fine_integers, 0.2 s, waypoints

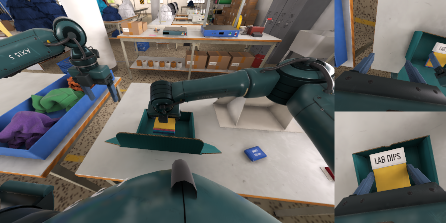R 439 49 915, 41 1 -91, 1 -100 0, 91. L 427 289 1019, 0 0 -100, 0 -100 0, 85. Base. Head 6 45. Camera 110 8 1287, 70 7 -71, 10 -99 0
43908,4941,91531,-30648,-162,-6595,9130,42747,28890,101876,31385,-61,75,8496,0,0,0,1011,7866

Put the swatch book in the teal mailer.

43673,4562,84108,-30730,-23,-6587,8300,42725,28838,101887,31411,-53,131,8497,-51,56,-8,1006,7866
